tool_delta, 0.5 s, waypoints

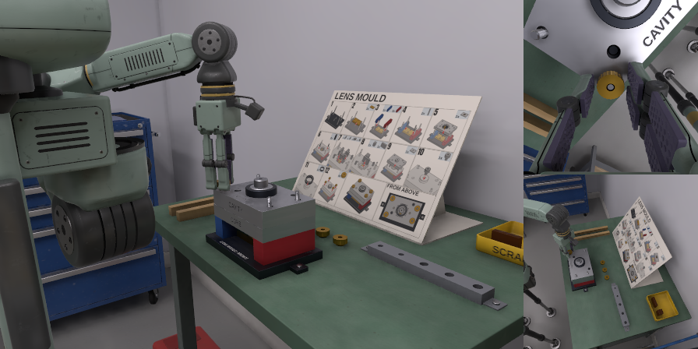R -82 204 805, 0 100 0, -35 0 -94, 34. Base. Camera 1188, -1 24 97, 100 4 0

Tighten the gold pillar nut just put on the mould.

R500499500500500360500 B500500500
